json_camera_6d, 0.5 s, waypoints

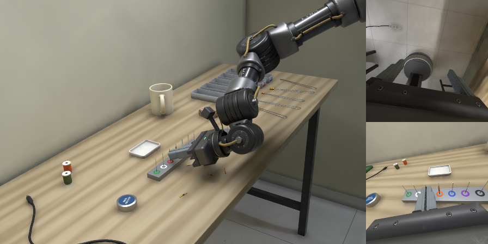R -24 86 1038, -84 23 49, 38 -41 83, 2. L 436 40 652, 5 90 43, -78 -23 58, 110. Camera 562, -5 -90 -43
{"right": {"position": [-0.024, 0.086, 1.038], "rotation": [-0.393, -0.882, -0.262, 0.377, -0.414, 0.829], "gripper": 0.002}, "left": {"position": [0.436, 0.040, 0.652], "rotation": [-0.627, 0.364, -0.689, -0.777, -0.233, 0.585], "gripper": 0.110}}

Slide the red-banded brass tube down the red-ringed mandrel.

{"right": {"position": [-0.023, 0.095, 1.042], "rotation": [-0.396, -0.882, -0.256, 0.380, -0.411, 0.829], "gripper": 0.000}, "left": {"position": [0.436, 0.040, 0.652], "rotation": [-0.627, 0.364, -0.689, -0.777, -0.233, 0.585], "gripper": 0.110}}
